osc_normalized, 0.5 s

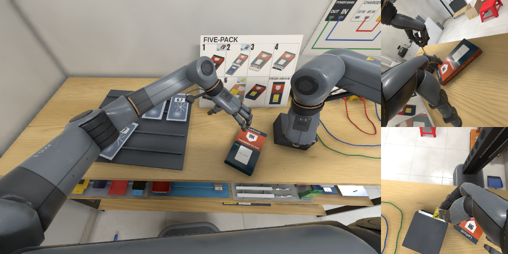R 371 -379 134, 37 -55 -75, -74 31 -60, 0, tips 17 40 123, 24 52 125, 6 52 124, -13 42 57. L 493 -175 76, 10 -16 -98, 59 81 -7, 96, tips 17 28 115, 31 -121 114, 6 -122 116, -20 -122 112. Base. Head -4 53. Camera 123 -6 534, 60 -4 -80, -7 -100 0

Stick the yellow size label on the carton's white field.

[-0.107, 0.799, -0.149, -0.036, -0.075, -0.297, 1.00, 0.001, 0.012, -0.006, -0.006, -0.006, -0.006, 0.000, -0.011, -0.004, 0.000, 0.000, 0.000, 0.000, 0.000, 0.000, 0.000, 0.000, 0.000, -1.00, 0.000, 0.000, 0.000, 0.000, 0.000, 0.000, 0.000, 0.000, 0.000, 0.000, 0.000, 0.000, 0.000, 0.000, 0.000, 0.000, 0.000]
